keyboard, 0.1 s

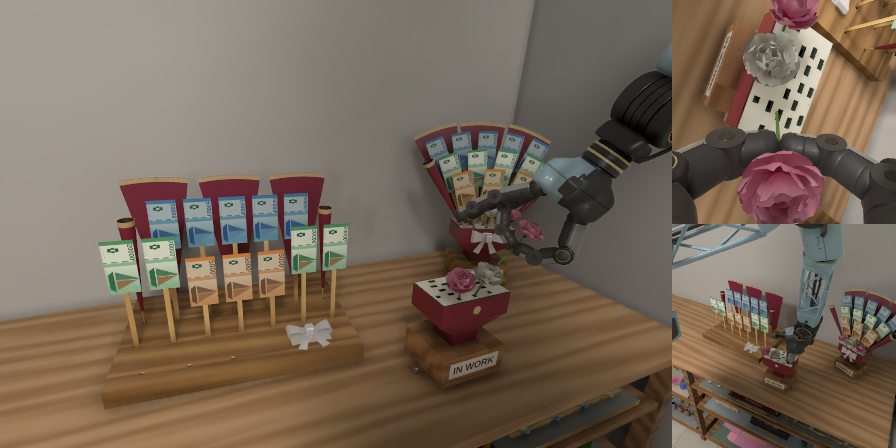R 310 240 585, -50 84 20, -59 -50 64, 0, tips 0 -15 158, 30 94 177, 0 6 160, -30 94 177. Base. Camera 490, 1 33 94, 100 -3 0

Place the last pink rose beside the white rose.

> f9 s4
